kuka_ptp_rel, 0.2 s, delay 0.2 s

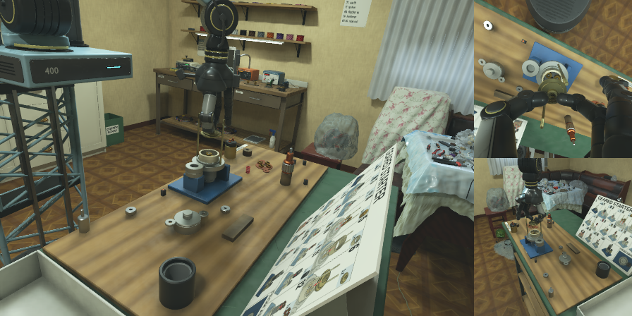R joints 9 31 26 127 -27 27 -68, 552 119 189, -1 1 -100, -27 96 1, 13, tips 0 -20 158, 30 95 176, 0 16 160, -30 99 175. Torso joints 629. Base. Camera 913 -564 426, -35 86 -38, 91 41 10

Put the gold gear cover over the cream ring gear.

PTP_REL {A1 -0.50, A2 0.65, A3 -0.61, A4 -0.07, A5 -0.48, A6 -0.61, A7 0.41}
GRIP(0.3)
